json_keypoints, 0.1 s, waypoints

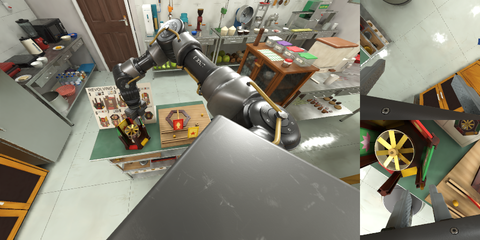R 558 -241 198, 0 2 -100, 18 -98 -2, 30. L 483 409 498, 0 0 -100, 0 100 0, 110. Base. Head -49 51. Camera 100 -58 747, 41 -48 -78, -76 -65 0
{"right": {"points": [558.0, -243.5, 317.6, 553.5, -216.8, 198.1, 562.6, -266.1, 197.2]}, "left": {"points": [483.5, 408.9, 618.3, 483.4, 473.9, 498.3, 483.5, 343.9, 498.4]}, "base": [0.0, 0.0, 0.000], "head": [-0.863, 0.892]}

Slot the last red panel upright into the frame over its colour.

{"right": {"points": [527.0, -292.5, 315.7, 516.8, -266.7, 196.3, 534.3, -313.6, 195.1]}, "left": {"points": [482.8, 409.2, 617.5, 482.8, 474.2, 497.5, 482.8, 344.2, 497.5]}}
